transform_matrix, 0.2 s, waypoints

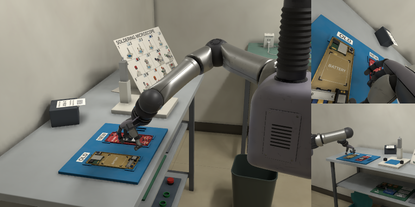R 521 -33 49, 0 2 -100, 96 -28 0, 37, tips 13 5 95, 13 74 96, 5 36 62, -9 34 55. Camera -53 769 586, 47 -80 -37, -87 -49 -4
matrix: 0.282 0.959 0.003 0.521 0.959 -0.282 0.018 -0.033 0.018 -0.002 -1.000 0.049; gripper: 0.037; thumb: 0.013 0.005 0.095; index: 0.013 0.074 0.096; middle: 0.005 0.036 0.062; ring: -0.009 0.034 0.055

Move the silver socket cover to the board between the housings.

matrix: 0.268 0.963 0.002 0.520 0.963 -0.268 0.019 -0.032 0.019 -0.003 -1.000 0.049; gripper: 0.034; thumb: 0.013 0.008 0.093; index: 0.013 0.070 0.094; middle: 0.005 0.037 0.062
